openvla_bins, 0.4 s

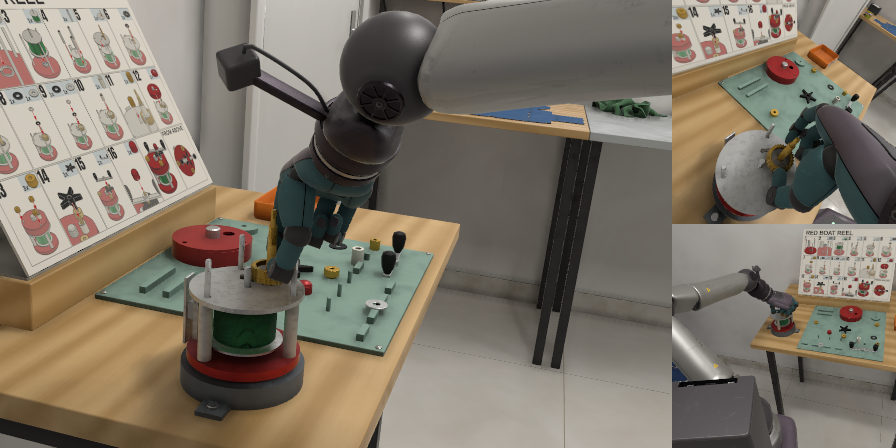R -56 40 686, -35 90 27, -9 -32 94, 19, tips 17 22 107, 17 70 108, 7 44 71, -10 42 62, -21 40 56. Base. Camera 339, 8 -95 -29

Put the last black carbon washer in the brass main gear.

128 128 128 128 128 128 48 129 131 128 128 128 128 128 128 129 128 128 129 128 128 129 128 128 128
